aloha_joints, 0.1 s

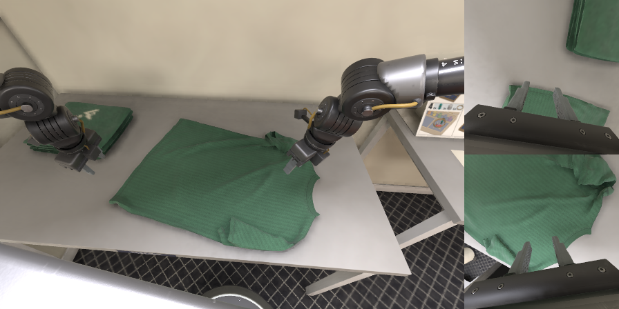R joints 111 17 -122 108 -47 8 -47, 512 -88 158, 7 21 -98, 74 -67 -9, 42. L joints 117 73 -130 122 -76 -16 46, 413 515 132, 18 20 -96, 98 -3 18, 48. Torso joints 743. Base. Head 12 50. Camera 126 16 634, 63 13 -77, 21 -98 0
[2.048, 1.266, -2.266, 2.129, -1.318, -0.281, 0.801, 0.44, 1.937, 0.296, -2.137, 1.882, -0.824, 0.132, -0.819, 0.38, 0.743, 0.000, 0.000, 0.000, 0.209, 0.873]

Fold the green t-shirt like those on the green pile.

[2.012, 1.250, -2.273, 2.144, -1.303, -0.281, 0.811, 0.39, 1.919, 0.193, -2.116, 1.927, -0.838, 0.098, -0.818, 0.38, 0.743, 0.000, 0.000, -0.001, 0.209, 0.872]
